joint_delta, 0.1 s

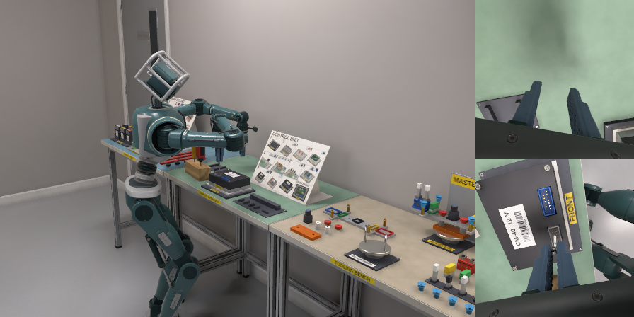R joints 90 30 -82 126 -85 97 -18, 316 -70 162, 0 0 -100, -91 -41 0, 8. L joints 93 44 -97 93 -88 84 -132, 502 216 104, 1 -1 -100, 0 -100 1, 35. Torso joints 404. Base. Camera -132 -2459 880, 21 94 -28, 97 -22 0

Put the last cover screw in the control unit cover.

R502414496500501492586492 L500499500499500500500500
